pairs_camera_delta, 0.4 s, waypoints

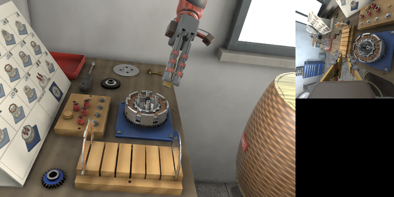R 59 -52 602, -28 89 -35, -29 26 92, 18. Base. Camera 1256, 12 -83 -55

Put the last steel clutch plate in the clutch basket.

position x=+6 y=+31 z=-53 rotation rx=+23.0 ry=-28.0 rz=-6.5 | base forward=+0 left=+0 turn_left=+0.0
